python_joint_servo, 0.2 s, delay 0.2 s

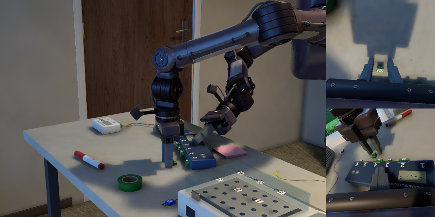R joints 59 -9 -103 81 3 -46 -84, 420 334 45, 57 68 -46, 61 -73 -31, 0. L joints 103 61 -125 81 -68 10 -48, 492 436 14, 0 0 -100, 37 -93 0, 30. Torso joints 672. Camera 288 1534 474, 19 -95 -27, -98 -19 0
right.servo_j([1.023, -0.155, -1.789, 1.410, 0.044, -0.808, -1.474])
right.gripper.move(0.000)
left.servo_j([1.804, 1.070, -2.178, 1.422, -1.191, 0.172, -0.843])
left.gripper.move(0.030)
torso.move(0.672)

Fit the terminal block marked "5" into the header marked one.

right.servo_j([1.000, -0.165, -1.780, 1.367, -0.009, -0.790, -1.465])
left.servo_j([1.801, 1.068, -2.177, 1.409, -1.188, 0.182, -0.852])
left.gripper.move(0.000)
torso.move(0.670)
